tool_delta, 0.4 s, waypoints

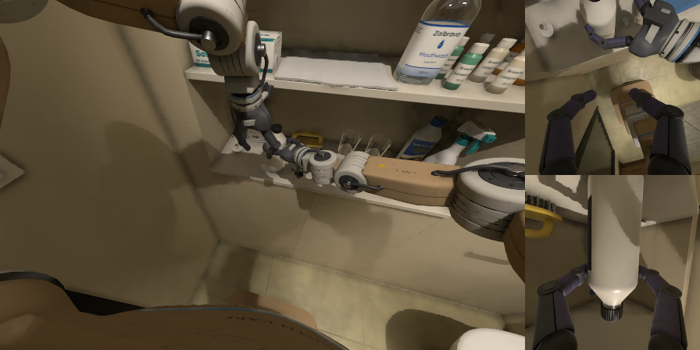R 49 387 507, -44 31 84, -88 -1 -47, 62, tips 0 -39 145, 0 40 147. L -13 297 358, 11 97 20, 86 0 -50, 49, tips 0 33 145, 0 -32 146. Camera 523, 0 74 67, 100 0 0

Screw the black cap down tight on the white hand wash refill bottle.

R499472530510501503485t500535489i500445475 L501499499500501498501t500501500i500499500
